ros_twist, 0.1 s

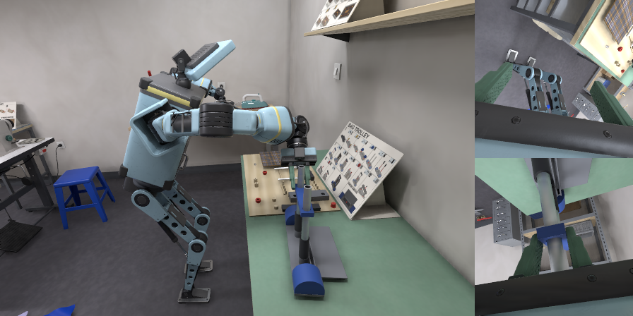R 525 -501 997, -8 -72 -69, 99 -12 0, 33. L 276 481 958, 20 -55 -81, 29 -76 58, 110. Base. Camera 333 -1171 1403, 0 91 -40, 100 -3 -7

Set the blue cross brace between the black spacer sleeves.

right_twist: {linear: {x: 0.000, y: -0.001, z: -0.190}, angular: {x: 0.00, y: 0.00, z: 0.00}}
right_gripper: {position: 0.024}
left_twist: {linear: {x: 0.000, y: 0.000, z: 0.000}, angular: {x: 0.00, y: 0.00, z: 0.00}}
left_gripper: {position: 0.110}
cmd_vel: {linear: {x: 0.000, y: 0.000}, angular: {z: 0.00}}
